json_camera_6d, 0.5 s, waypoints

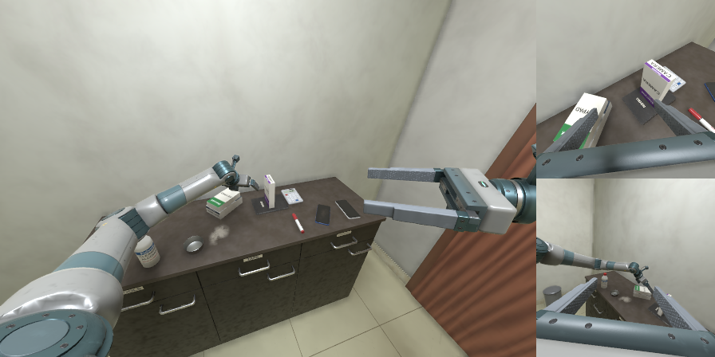R 217 20 372, -86 -7 50, 47 -46 75, 128. L -122 47 920, 17 27 95, 98 5 -19, 128. Camera 696, 0 -86 -51
{"right": {"position": [0.217, 0.020, 0.372], "rotation": [-0.178, -0.884, -0.433, 0.475, -0.463, 0.749], "gripper": 0.128}, "left": {"position": [-0.122, 0.047, 0.920], "rotation": [0.099, -0.960, 0.261, 0.980, 0.048, -0.195], "gripper": 0.128}}

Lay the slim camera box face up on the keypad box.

{"right": {"position": [0.219, 0.020, 0.371], "rotation": [-0.177, -0.883, -0.435, 0.475, -0.463, 0.748], "gripper": 0.128}, "left": {"position": [0.039, 0.028, 0.887], "rotation": [-0.214, -0.927, 0.308, 0.961, -0.142, 0.239], "gripper": 0.128}}
